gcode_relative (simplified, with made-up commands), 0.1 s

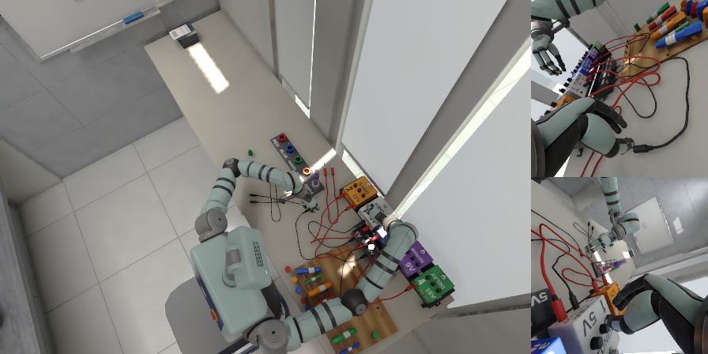R 683 -47 180, 27 27 -92, -26 95 20, 18, tips 13 24 105, 18 55 105, 3 54 105. L 509 144 62, 0 0 -100, -52 86 0, 18, tips 13 -24 105, 18 -54 105, 3 -55 105. Base. Camera 186 -268 1509, 15 40 -90, 86 -50 -8

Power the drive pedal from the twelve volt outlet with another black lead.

T1 G91 G1 X0.0 Y0.0 Z0.0 A0.0 B0.0 C0.0 S18.0
T2 G91 G1 X-0.8 Y2.2 Z-1.3 A0.0 B0.0 C-5.0 S17.7
